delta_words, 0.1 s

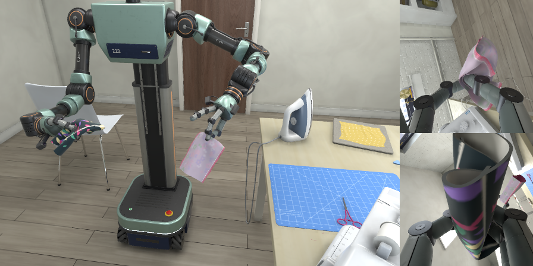R -379 391 734, 85 -18 -50, 40 83 38, 0, tips 0 -5 142, 12 8 143, -12 7 143. L 22 416 735, -52 59 -61, 38 80 46, 39, tips 0 6 144, 12 -94 135, -12 -7 145. Camera 1448, 0 48 88, 100 0 0

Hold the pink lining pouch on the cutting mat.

R right 0t500510495i500487493m500487494 L left 50 down 7 away 24 tipnear 4 cw 2 tipleft 4 close 15t500496498i500500500m500507497
